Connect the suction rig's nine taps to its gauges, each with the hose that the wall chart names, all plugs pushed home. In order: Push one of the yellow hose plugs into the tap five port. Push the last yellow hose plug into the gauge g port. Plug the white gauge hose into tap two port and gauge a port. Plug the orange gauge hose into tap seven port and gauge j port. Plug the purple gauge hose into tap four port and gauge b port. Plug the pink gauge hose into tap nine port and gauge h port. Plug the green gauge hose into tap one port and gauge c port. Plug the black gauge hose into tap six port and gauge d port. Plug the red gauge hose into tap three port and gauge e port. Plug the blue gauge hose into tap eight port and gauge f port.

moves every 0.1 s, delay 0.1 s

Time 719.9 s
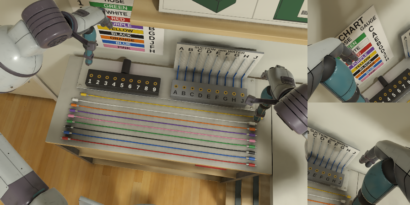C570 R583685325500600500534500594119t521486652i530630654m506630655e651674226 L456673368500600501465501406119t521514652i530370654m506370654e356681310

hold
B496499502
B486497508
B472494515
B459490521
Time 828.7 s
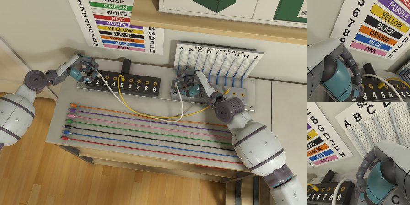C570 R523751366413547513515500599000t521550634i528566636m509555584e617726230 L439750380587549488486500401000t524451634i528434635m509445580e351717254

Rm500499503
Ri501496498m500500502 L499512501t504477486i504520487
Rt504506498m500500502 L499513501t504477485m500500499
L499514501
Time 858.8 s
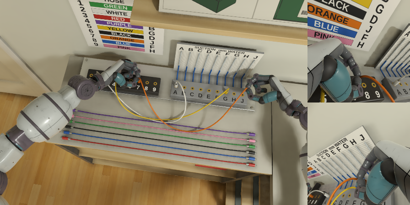C570 R590736354409539514515500599000t522549634i528566636m509556578e637719206 L484751374582556488486500401000t522452634i528435636m508446588e363712265

hold
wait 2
Lt503495497i501504497
Lt503500498i500499498m500500502
Lt502505499i498492499m500500504
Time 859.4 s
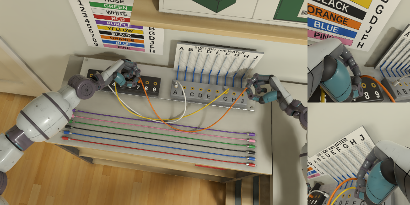C570 R590736354409539514515500599000t522549634i528566636m509556578e638719206 L484750374582556488486500401000t522452634i528434636m508446589e363712265

Lt502507500i498491500m500500504
Li498491500
Lt500503500i499496500
L500500500i500499500
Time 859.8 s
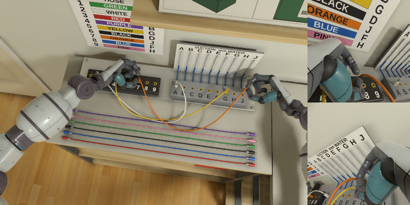C570 R590736353409539514515500599000t522549634i528566636m509556578e638719206 L484750374582556488486500401002t524458634i527425635m508446592e363712265

hold
L499498500
L497494500
L496488500500501499500
L496483499500501497500
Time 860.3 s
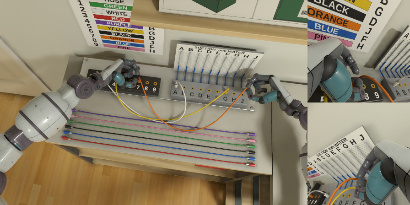C570 R590736354409539514515500599000t522549634i528566636m509556578e638719206 L483748374582556488485500401003t524459633i527425636m508446593e363711265

L499479497499500494500
L505476494498500490500e495504495
L511478491499501490500e497504497
L514483491499501492500
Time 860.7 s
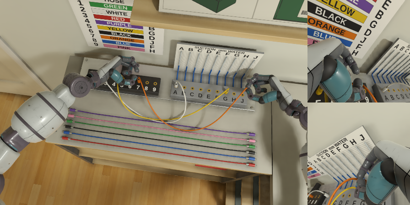C570 R590736354409539514515500599000t522549634i528566636m509556578e637719206 L485737371588545486485500401003t524459633i527425636m508446593e361712263

L511491494499500495500
L505496497
L501499499500500499500
hold
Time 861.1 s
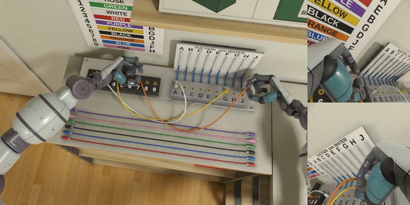C570 R590736354409539514515500599000t522549634i528566636m509556578e638719206 L488734369590541486485500401003t524459633i527425636m508446593e361713263

hold
R499506500500500498500
R498512501500500495500
R497514501499500494500
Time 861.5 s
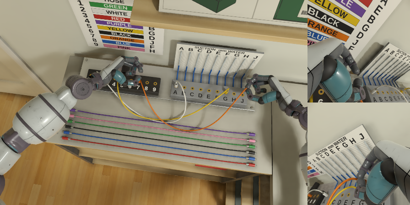C570 R589739354411543514515500599000t522549634i528566636m509556578e637719206 L488734369590541486484500401003t524459633i527425636m508446593e361713263

R497514501499501494500
R497514500499501494500
R498514500499500493500
R498514501499500493500
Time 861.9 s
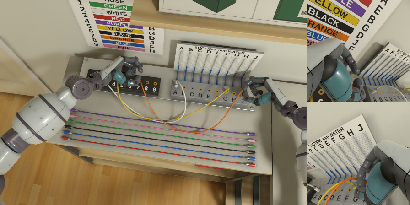C570 R588746354415551513516500599000t522549634i528566636m509556578e637718207 L488734369590541486484500401003t524459633i527425636m508446593e361713263

R498514501499500494500
R499511501e499498501
R501508500e500498500
R502506500
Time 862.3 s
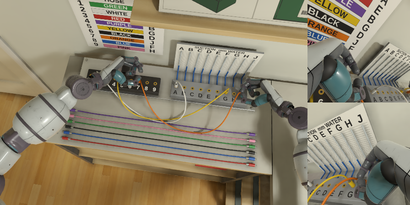C570 R588750354418555513515500599000t522549634i528566636m509556578e637718207 L487734369590541486484500401003t524459633i527425636m508446593e361713263

R502506500500500499500
R501504501
R502503501
R502504501t503513493i502488493
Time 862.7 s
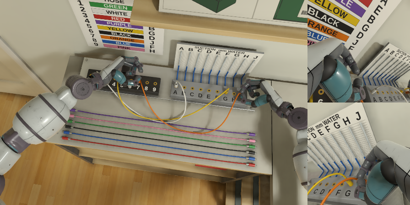C570 R589752354418556513515500599000t522549634i528566636m509556578e637718208 L487734369590541486484500401003t524459633i527425636m508446593e361713263

R503504501500500501500t504515491i503486492
R505503501500500503500t504517490i503485491
R507502502500500506500t505519488i504483489
R508502503501500507500t505521486i504481487
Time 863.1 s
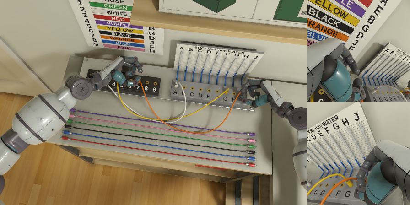C570 R590752355416552513515500599000t523549634i528566636m509556578e636721208 L487734369590541486484500401003t524459633i527425636m508446593e361713263

R508503503501501508500t505523485i504479486
R508503502501501508500
R508503502501500508500
R507504503501500508500
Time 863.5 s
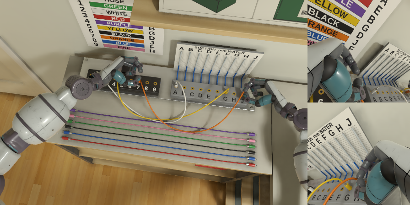C570 R593751356410542514516500599000t523549635i528565636m509556578e634726208 L487734369590541486484500401003t524459633i527425636m508446593e361713263

R507504503501500507500
R505504502500500504500t505524485
hold
hold
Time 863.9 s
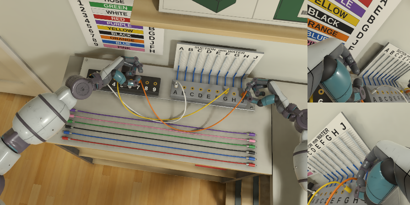C570 R594751356408536515516500599000t523549635i528565636m509556578e633729209 L487734369590541486484500401003t524459633i527425636m508446593e361713263

hold
hold
R500506501
R500511501
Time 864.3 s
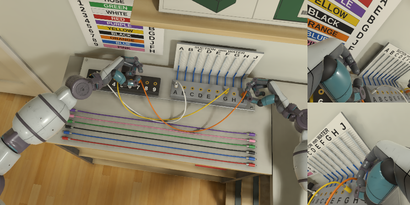C570 R594751356408536515516500599000t523549635i528565636m509556578e633729209 L487734369590541486484500401003t524459633i527425636m508446593e361713263

R501514501
R501515500
Ri504480485
R500512501
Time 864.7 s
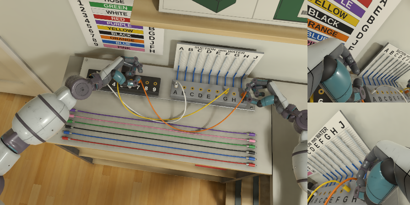C570 R594753356408536515516499599000t523549635i528565636m509556578e632730209 L487734369590541486484500401003t524459633i527425636m508446593e361713263

R500511501
R501512501
R501513501
hold
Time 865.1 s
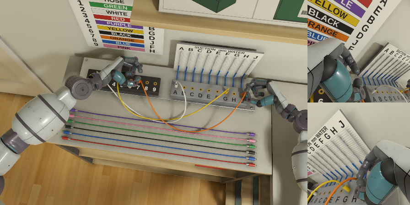C570 R594753356408536515516499599000t523549635i528565636m509556578e632730210 L487734369590541486484500401003t524459633i527425636m508446593e361713263

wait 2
R501509500
R501505500
R501501501
R502499500
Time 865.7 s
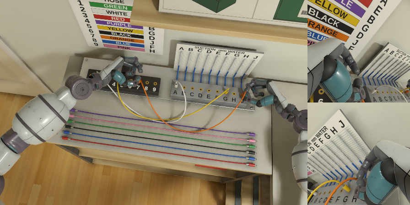C570 R594753356408536515516500599000t523549635i528565636m509556578e633730209 L487734369590541486484500401003t524459633i527425636m508446593e361713263

R501499500
R501499500
hold
hold
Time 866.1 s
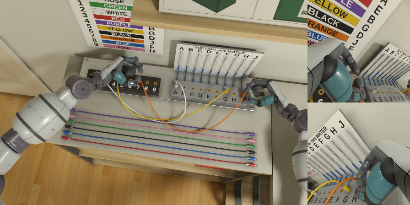C570 R594753356408536515516500599000t523549635i528565636m509556579e633730209 L488734369590541486484500401003t524459633i527425636m508446593e361713263

Rt505521486i504482487m500500501
Rt503510492i502493493m500499506
Rt502497498i500505498m500498512
Rt502492499i499509499m500500510
Rt502492500i498509500m500500508
Rm500500504
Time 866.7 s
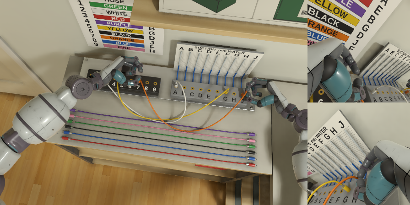C570 R594752357408536515516500599000t524545633i528572634m509555590e633730209 L488734369590541486484500401003t524459633i527425636m508446593e361713263

Rt499498500i499502501
hold
R501498500i500499500 L499498500500500501500
R503494500500500498500t500501500 L497494500500500502500
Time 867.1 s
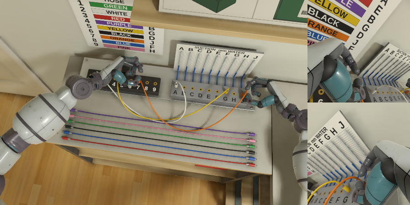C570 R594752356408536515516500599004t524541633i526576636m509554593e633729209 L487734369590541486484500401003t524459633i527425636m508446593e361712263

R505488499499500493500 L495490500501500507500
R505483498498500486500 L492487500502500513500
R506479496498500482500 L490484499502500517500
R506479494498500482500e511463496 L487486498502500518500
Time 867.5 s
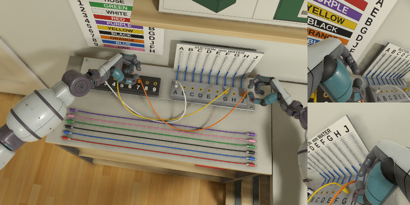C570 R597746356416552514516500599003t524542633i527575635m509554593e636720208 L484730369582556487485500401003t524459633i527425636m508446593e360700264

R505480493497499482500 L485488497502500518500
R505481492497500481500 L482490496502500518500e497465496
R504482490497500481500 L479491494502500518500
R503482487497500481500 L476492492502500519500
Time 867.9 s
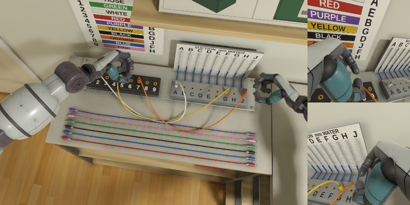C570 R600739352432573511516500599002t524542633i527575635m509554593e640705206 L475726368565575490485500401003t524459633i527425636m508446593e358686262

R501484485498500481500 L473494490502500519500
R501487482498499481500 L469495488502500518500
R500489480497499481500e505476490 L466498486502500518500e489481486
R499491478497500481500e505477490 L464500484502501519500e488483486
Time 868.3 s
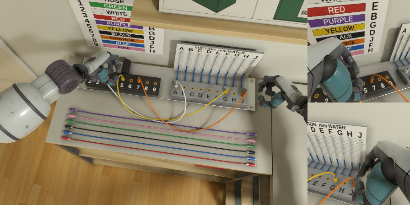C570 R601734344455589507515499599002t524542633i527575635m509554593e643695201 L461725363543590494486500401003t524459633i527425636m508446593e353678257

R498494477497500482500e505481489 L462502482502501519500e486486484
R497498475497500482500 L461505481502500518500e486490484
R496501474497500482500 L459509481502500518500e485493483
R495505474497499482500 L459512481501500518500e485496483
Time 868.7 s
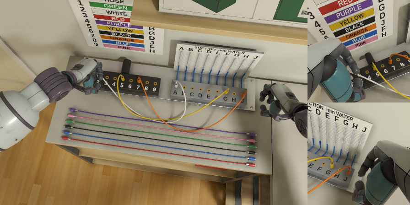C570 R601733333481598504516499599002t524542633i527575635m509554593e645688196 L443727356518598498486501401003t524459633i527425636m508446593e346673249

R495510475496499481500 L460515481501500518500e486498484
R495514476496500481500 L462518481501501519500e488499486
R494518477497500482500 L465524482501501519500
R494524479497500482500 L469528484502500518500
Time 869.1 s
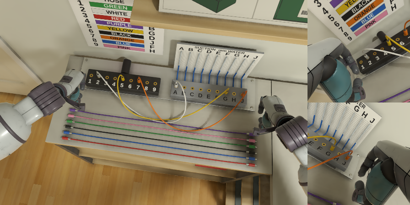C570 R600739322508600500515499599002t524542633i527575635m509554593e646686193 L424735348491600502486500401003t524459633i527425636m508446593e340673243

R495528483496500483500 L476531487502500517500
R495530488496500484500 L482532490501500516500e502502503
R497529493497500487500 L489531494500500513500
R498525497498499493500 L495527497500500508500
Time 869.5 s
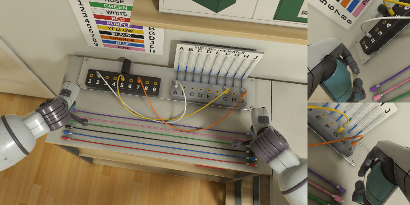C570 R599750316531595496515500599002t524542633i527575635m509554593e644688197 L415748344469595504487500401003t524459633i527425636m508446593e340675243

R499517499499499497500 L499519498
R500508499 L500508498
L500501499
hold
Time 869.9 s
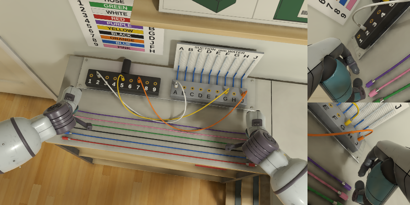C570 R599755316534594495514500599002t524542633i527575635m509554593e644690198 L414753344466594504487500401003t524459633i527425636m508446593e340677244

hold
R497509501500500499500e498499504 L503509500500500501500
R495518501 L505517500501501502500
R495522502500500498500 L505522500501501502500
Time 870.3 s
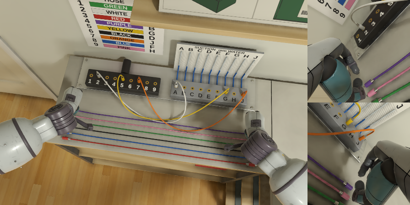C570 R598758316534594495514500599002t524542633i527575635m509554593e643690199 L415756343465594505486500401003t524459633i527425636m508446593e341678245

R496521502501500497500 L503521500501501502500
R497519501 L502519499e504503505
R498517500 L501517499501501501500
R500514499 L501512500
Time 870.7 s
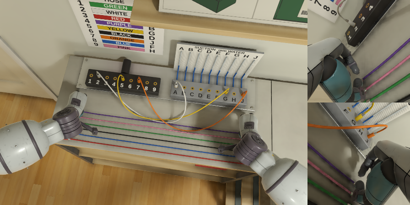C570 R597767316537593496514499599002t524542633i527575635m509554593e642694202 L416765343463593507485501401003t524459633i527425636m508446593e343680247

R500511500e498501503 L500511500
R500508500 L500509500
R499505500 L500507500
R500504499
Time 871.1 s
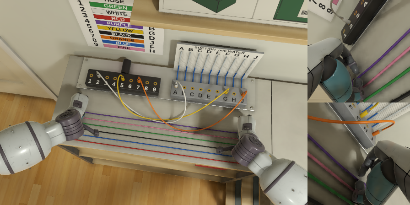C570 R597770316537593496514499599002t524542633i527575635m509554593e642694202 L416768344463593507485501401002t524458633i527425635m508446593e343681248

hold
Rt500499500
hold
hold
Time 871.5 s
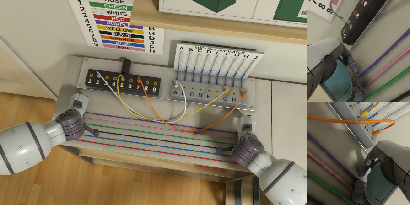C570 R597770316537593496514499599002t524542633i527575635m509554593e642694202 L416768343463593507485501401002t524458633i527425635m508446593e343681248

Rt501499501i500500501
Rt500502501i500497501 Lt500497500i500503500
Rt500504501i500496501 Lt500495500i500505500
R501503500t500505500i501495500
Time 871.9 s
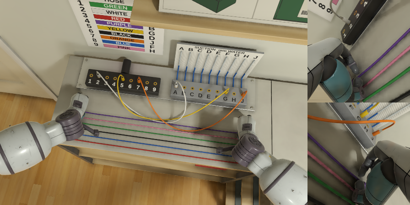C570 R597770316537593496514498599000t524543633i527573636m509554593e642694202 L416768344463593507485501401000t524456633i527427635m508446593e343681248

Rt500504500i501495500 Lt500497501i500505501
Rt500504500i501495500 Lt500497501i500504501
Rt500503500i500496500 Li500504500
Rt500502498i500498499 Lt501499499i501503499
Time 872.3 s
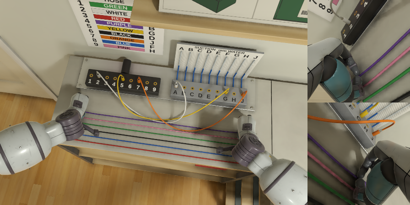C570 R597770317537593496514498599000t524547634i528569635m509554593e642694202 L416768344463593507485502401000t524453634i527431636m508446593e343681248

Rt502511494i502490495m500500497 Lt502491494i502510494m500500497
Rt503518489i504483490m500499496 Lt503481489i504518489m500501496
Rt504522487i504480488 Lt503478487i504521487
Rm500500496 Lm500500496
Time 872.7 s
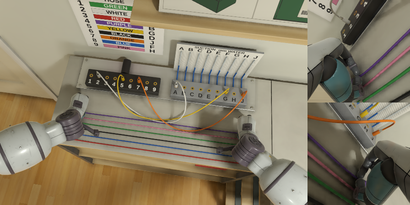C570 R597771316537593496514498599000t524549633i528566634m509554589e642694202 L416769344463593507485501401000t523453634i528432635m509446589e343681248

Ri504482489m500500496 Lm500500496
Rm500500496 Lt504479487m500500496
Rm500500496 Lm500500496
Rm500500496 Lm500500496
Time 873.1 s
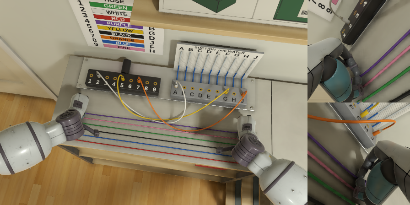C570 R597771316537593496514499599000t524549633i528566634m509554584e642694202 L416769343463593507485501401000t523452633i528434634m509446584e343682248

R500500500m500500496 L500500500m500500496
R500496500m500500497 L500495500m500499497
R500491500t503520488m500501497 L501491500t504480488i503517490m500499497
R499487500t503516491i503486492 L501488500t503483490i502514492
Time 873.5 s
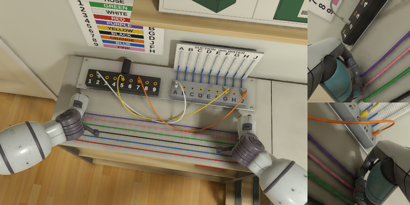C570 R597769316537593496514499599000t524549633i528566634m509554580e642694202 L416767344463593507485501401000t523452634i528434634m509445580e343681248

R499486500t502512493i502489494m500501497 L501487500t503487493i502511495m500499497
R499485500t502510495i502491496m500501498 L501485500t502489494i501509495
R499488500m500501499 L501487500m500499499
R499494500 L501493500
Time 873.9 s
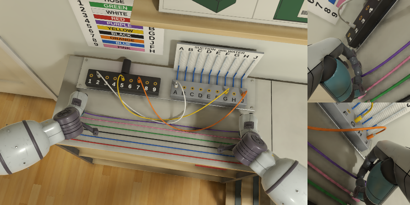C570 R596763316537593496514499599000t524548634i528566635m509556577e642692202 L417761343463593507485501401000t523452634i528435635m509444577e343679247

Rt501511494 Lt503487493i502510494m500500501
Rm500500501 Lt503488494i502509495
hold
hold
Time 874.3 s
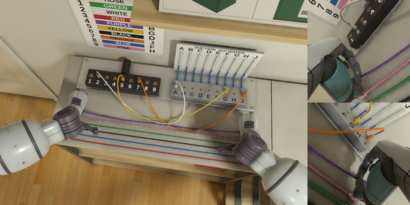C570 R596763317537593496514499599000t525548634i529566635m509556578e642692202 L417761343463593507485501401000t523452634i529434635m509444578e343679247

hold
hold
R498488502501500505500e502493496 L501487501499500495500e495496494
R495474504501500510500 L502474503498500489500e491494488
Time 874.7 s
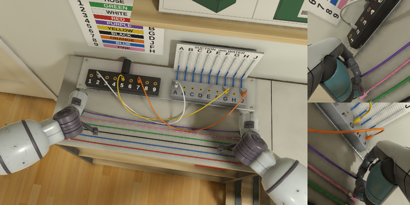C570 R596761317534594496514499599000t525548634i529566635m509556578e642691201 L417759344465594506485501401000t523452634i528434635m509444578e342679246

R489464507502500513500t501512493i501490494 L505465506498500486500t503487493i502510494e491494488
R482463512502500515500 L510464509498500485500e495493492
R476465518502500516500t501511494 L515465513498500484500t502489494i500510495e499494497
R471469521501500516500t501514492i501489493 L517468515498500484500t501487492i498511493e501496500
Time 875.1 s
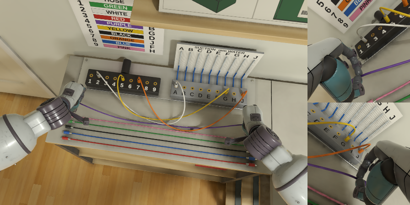C570 R588746322514599499515499599000t524548634i529566635m509556578e642687201 L423744347487599503485501401000t525452634i532435635m509444578e340676243

R468468524502500515500t501513493i501489494 L519470517498500485500t502484491i499513492e505493504
R466473523502500514500 L520474517498500486500
R464475524502500514500t502513493 L522475517498500486500t503487493i502511494
R463478525502500514500e486497522 L522478518498500486500t503489494i502510495
